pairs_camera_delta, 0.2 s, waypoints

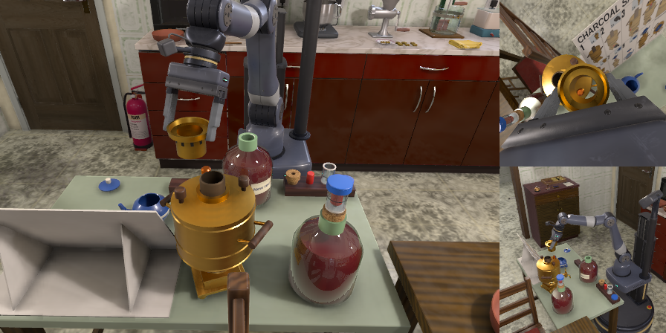R -119 -72 663, -20 97 15, -92 -23 31, 86. Base. Camera 672, 1 -83 -56

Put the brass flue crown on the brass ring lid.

position x=+44 y=+35 z=-41 rotation rx=+0.0 ry=-3.2 rz=-1.9 grip=-9 | base forward=+0 left=+0 turn_left=+0.0
